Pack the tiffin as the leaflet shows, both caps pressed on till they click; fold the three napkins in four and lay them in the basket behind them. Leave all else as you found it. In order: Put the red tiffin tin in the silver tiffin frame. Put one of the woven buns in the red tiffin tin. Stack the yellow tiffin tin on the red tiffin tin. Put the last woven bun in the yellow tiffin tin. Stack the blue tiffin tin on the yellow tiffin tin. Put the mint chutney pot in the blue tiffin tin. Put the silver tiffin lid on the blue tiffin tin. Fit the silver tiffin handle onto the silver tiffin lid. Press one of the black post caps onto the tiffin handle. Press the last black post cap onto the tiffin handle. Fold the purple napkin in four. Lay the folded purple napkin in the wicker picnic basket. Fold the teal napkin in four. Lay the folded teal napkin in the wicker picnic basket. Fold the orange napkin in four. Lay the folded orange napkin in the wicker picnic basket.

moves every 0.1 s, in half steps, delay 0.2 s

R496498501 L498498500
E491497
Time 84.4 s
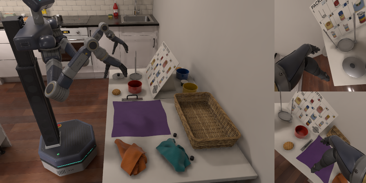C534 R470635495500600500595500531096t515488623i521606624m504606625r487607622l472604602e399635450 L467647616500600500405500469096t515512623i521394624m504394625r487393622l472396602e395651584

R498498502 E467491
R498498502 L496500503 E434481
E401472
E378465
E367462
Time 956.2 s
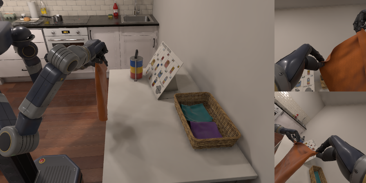C534 R465581430531577556515437577000t515538626i524547625m508549626r490543556l478542551e408616353 L458612484583530453457588480000t514464626i522450625m508452626r490457556l478458551e346673511

R496530500508516505500 L500478520525510514500e558468577
R498534498508516505500 L501480518525510514500
R498538498508516505500 L501484516527512514500
R496538500508516503500 L501486514525512512500
R496538500508514503500 L501486512523510510500
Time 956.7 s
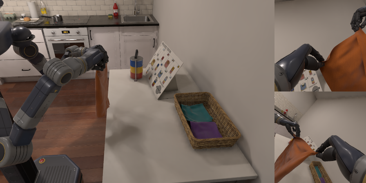C534 R465590429536574557529433568000t515538626i524547625m508548626r490543556l478542551e401625349 L459608489574552456445583506000t515464626i522451625m508452626r490457556l478458551e361666531

R496540500508512503500 L501486508523510508500
R498542498506512502500 L501490506521510508500
R498538500504510502500e474532502 L502492504517510507500
R498530500504508502500 L500494502513508507500
R496520500502506502500 L498496502510504505500
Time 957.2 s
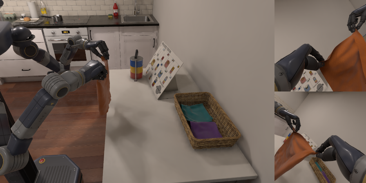C534 R465601429542571557539430559000t515538626i524547625m508548626r490543556l478542551e393637350 L459606492564567463439574529000t515464626i522451625m508452626r490457556l478458551e372653547

R496512500502504502500 L498498500506502502500
R498504500 L498498500
hold
R498500500
hold
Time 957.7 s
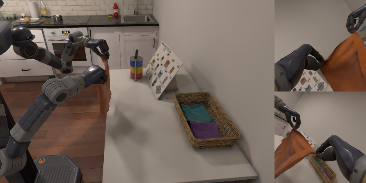C534 R465605429543571557543429556000t515538626i524547625m508548626r490543556l478542551e390641351 L459605492561572465438570536000t515464626i522451625m508452626r490457556l478458551e375648551

hold
hold
hold
L498498498
hold
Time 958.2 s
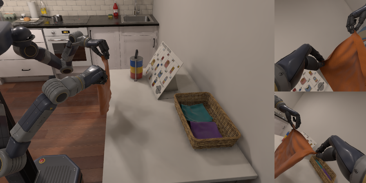C534 R465605429543571557543429556000t515538626i524547625m508548626r490543556l478542551e390641351 L460605492561571465438570535000t515464626i522451625m508452626r490457556l478458551e375648551

hold
hold
hold
hold
hold
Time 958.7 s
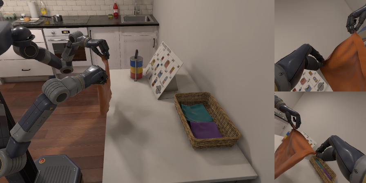C534 R465605429543571557543429556000t515538626i524547625m508548626r490543556l478542551e390641351 L460605492561571465438570535000t515464626i522451625m508452626r490457556l478458551e376648551

hold
hold
hold
hold
hold
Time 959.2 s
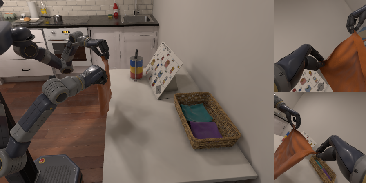C534 R465605429543571557543429556000t515538626i524547625m508548626r490543556l478542551e390641351 L460605492561571465438570535000t515464626i522451625m508452626r490457556l478458551e376648551

hold
hold
hold
hold
hold
hold
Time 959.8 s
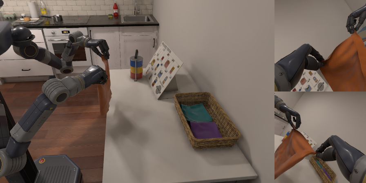C534 R465605429543571557543429556000t515538626i524547625m508548626r490543556l478542551e390641351 L460605492561571465438570535000t515464626i522451625m508452626r490457556l478458551e376648551

hold
hold
hold
hold
hold
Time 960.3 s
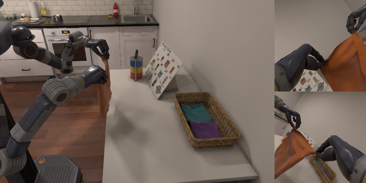C534 R465605429543571557543429556000t515538626i524547625m508548626r490543556l478542551e390641351 L460605492561571465438570535000t515464626i522451625m508452626r490457556l478458551e376648551

hold
hold
hold
hold
hold
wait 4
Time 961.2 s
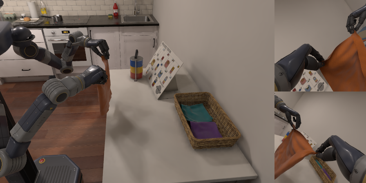C534 R465605429543571557543429556000t515538626i524547625m508548626r490543556l478542551e390641351 L460605492561571465438570535000t515464626i522451625m508452626r490457556l478458551e376648551

hold
hold
hold
hold
hold
